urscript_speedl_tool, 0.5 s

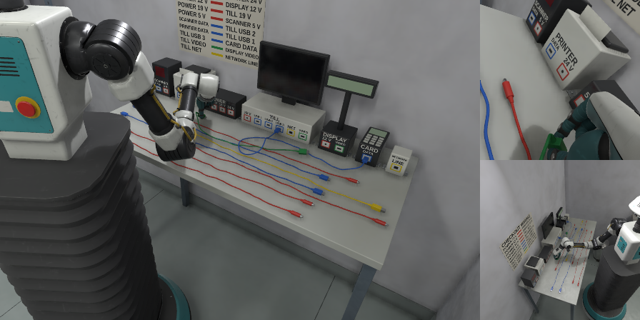R -141 659 1218, -7 99 9, -17 -10 98, 0, tips 15 38 124, 17 58 125, 7 45 62, -10 42 56, -22 42 51. Base. Camera 695, 2 59 81, 100 -3 0

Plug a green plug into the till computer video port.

speedl(in_tool([-0.021, -0.020, -0.004, -0.04, 0.66, 0.26]), a=5)
rq_move(255)
set_thumb([0.000, 0.000, 0.000])
set_index([0.000, 0.000, 0.000])
set_middle([0.000, 0.000, 0.000])
set_ring([0.000, 0.000, 0.000])
set_little([0.000, 0.000, 0.000])
set_base([0.000, 0.000, 0.000])
